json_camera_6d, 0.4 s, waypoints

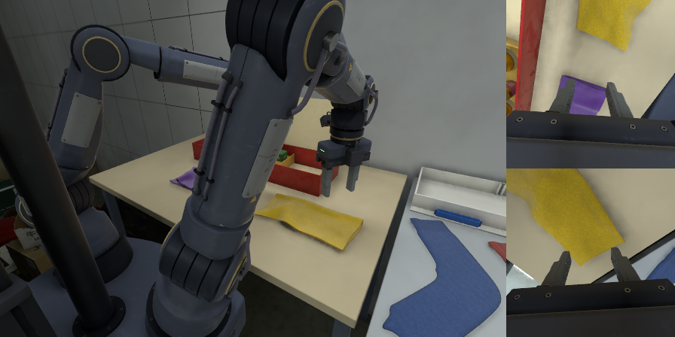R 205 47 608, 3 90 44, 94 -17 29, 59. L -11 -20 738, 3 90 43, -34 42 -84, 46. Base. Camera 433, -3 -90 -44
{"right": {"position": [0.205, 0.047, 0.608], "rotation": [-0.333, -0.403, 0.852, 0.942, -0.167, 0.290], "gripper": 0.059}, "left": {"position": [-0.011, -0.020, 0.738], "rotation": [0.938, 0.123, -0.324, -0.345, 0.416, -0.842], "gripper": 0.046}, "base": [0.000, 0.000, 0.000]}

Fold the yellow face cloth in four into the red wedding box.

{"right": {"position": [0.203, 0.048, 0.610], "rotation": [-0.297, -0.409, 0.863, 0.954, -0.151, 0.258], "gripper": 0.061}, "left": {"position": [-0.011, -0.020, 0.738], "rotation": [0.938, 0.124, -0.324, -0.345, 0.415, -0.842], "gripper": 0.046}, "base": [0.000, 0.000, 0.000]}
